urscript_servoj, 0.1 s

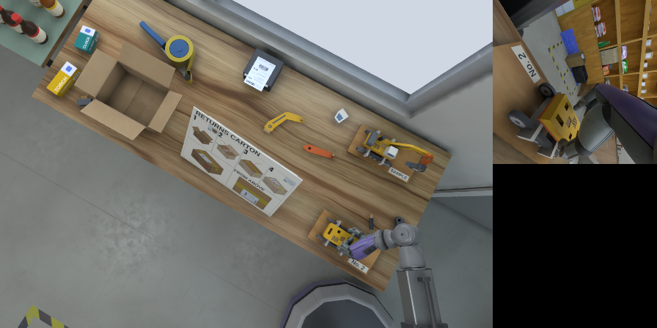R joints -26 77 127 46 -94 -159, 495 377 105, 11 55 -83, -98 19 -1, 37, tips 15 7 122, 15 81 123, 6 37 86, -8 31 78, -18 32 71. Torso joints 694. Base. Camera 479 757 1416, 10 4 -99, 40 -92 1
servoj([-0.4490, 1.3498, 0.127, 0.8002, -1.6324, -2.7801])
rq_move(154)
set_thumb([0.015, 0.007, 0.122])
set_index([0.015, 0.081, 0.123])
set_middle([0.006, 0.037, 0.086])
set_ring([-0.008, 0.031, 0.078])
set_little([-0.018, 0.032, 0.071])
set_torso([0.694])
set_base([0.000, 0.000, 0.0000])

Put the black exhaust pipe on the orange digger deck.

servoj([-0.4324, 1.3787, 0.107, 0.7912, -1.6138, -2.7437])
rq_move(192)
set_thumb([0.015, 0.017, 0.122])
set_index([0.015, 0.070, 0.123])
set_middle([0.006, 0.037, 0.087])
set_ring([-0.008, 0.031, 0.077])
set_base([0.000, 0.000, 0.0001])
